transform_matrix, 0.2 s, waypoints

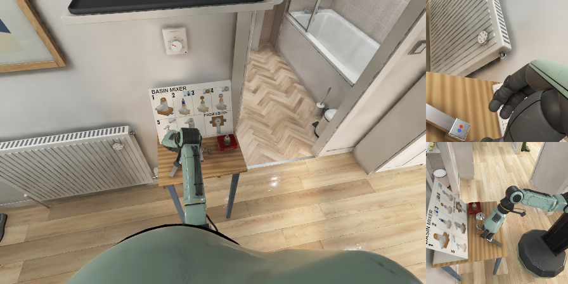R 658 -162 965, 13 -25 -96, 87 49 -1, 39, tips 20 29 148, 30 87 150, 8 88 149, -13 48 79. Camera 94 -36 1758, 53 -30 -80, -49 -87 0
matrix: -0.467 0.874 0.132 0.658 0.838 0.486 -0.250 -0.162 -0.283 -0.006 -0.959 0.965; gripper: 0.039; thumb: 0.020 0.029 0.148; index: 0.030 0.087 0.150; middle: 0.008 0.088 0.149; ring: -0.013 0.048 0.079

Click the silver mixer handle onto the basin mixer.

matrix: -0.549 0.814 0.189 0.658 0.769 0.581 -0.267 -0.157 -0.327 -0.001 -0.945 0.927; gripper: 0.046; thumb: 0.019 0.023 0.149; index: 0.031 0.088 0.150; middle: 0.008 0.088 0.150; ring: -0.013 0.049 0.080
